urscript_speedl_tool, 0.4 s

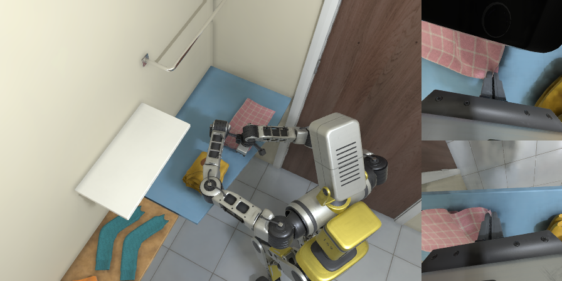R 148 1539 848, -7 98 16, -48 10 -87, 2. L 49 1538 897, 5 97 25, -46 24 -85, 2. Base. Camera 1554, 0 86 50, 100 0 0

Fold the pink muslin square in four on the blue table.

speedl(in_tool([-0.007, -0.012, -0.056, 0.19, -0.02, -0.02]), a=5) # right
rq_move(255) # right
speedl(in_tool([-0.003, -0.021, -0.051, 0.03, 0.01, 0.00]), a=5) # left
rq_move(255) # left
set_base([0.000, 0.000, 0.000])
